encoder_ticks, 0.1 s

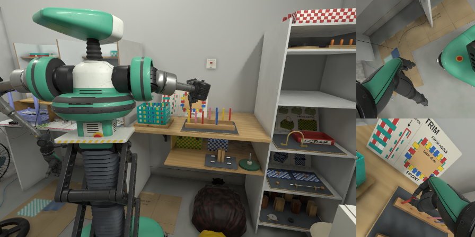R joints 61 64 -53 76 62 -57 22, 603 -470 936, 0 0 -100, 98 -20 0, 0, tips 15 38 124, 17 55 125, 6 44 70, -10 40 62, -21 39 55. L joints 57 84 -125 114 -159 30 -106, 146 365 639, -50 2 -87, -87 0 50, 96, tips 15 12 123, 21 -106 124, 4 -106 125, -13 -107 122, -28 -104 102. Torso joints 278. Base. Camera -808 -331 1281, 95 -3 -30, -3 -100 0
2739,2778,1445,2910,2752,1403,2297,0,15,38,124,17,55,125,6,44,70,-10,40,62,-21,39,55,2702,3000,627,3340,244,2395,845,96,15,12,123,21,-106,124,4,-106,125,-13,-107,122,-28,-104,102,278,0,0,2048

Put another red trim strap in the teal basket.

2739,2778,1446,2911,2752,1403,2297,0,16,47,121,18,47,121,6,44,67,-10,40,59,-21,39,54,2702,3000,627,3340,244,2394,845,96,15,12,123,21,-106,124,4,-106,125,-13,-107,122,-28,-104,102,278,0,0,2048
